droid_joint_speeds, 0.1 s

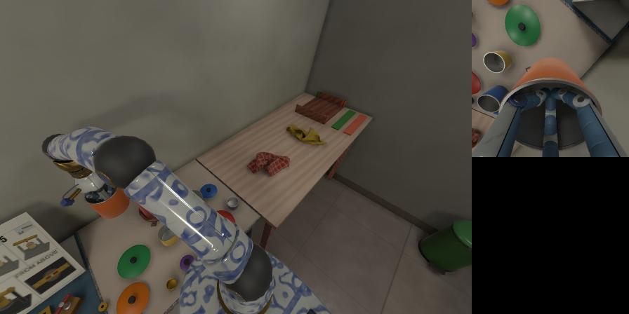R joints -18 42 1 70 -1 68 15, 594 178 226, -1 -1 -100, 100 8 -1, 0, tips 0 -8 147, 7 5 147, -7 4 147. Torso joints 587. Base. Head -44 45. Camera -1 95 812, 51 -49 -71, -69 -72 0

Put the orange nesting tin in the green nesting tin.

[0.39, -0.14, -0.02, 0.08, 0.02, 0.04, -0.46, 0.97, 0.000, 0.000, 0.000, 0.009, 0.003, -0.010, 0.000, 0.000, 0.000, 0.000, 0.000, 0.000, 0.00, 0.00, 0.00]
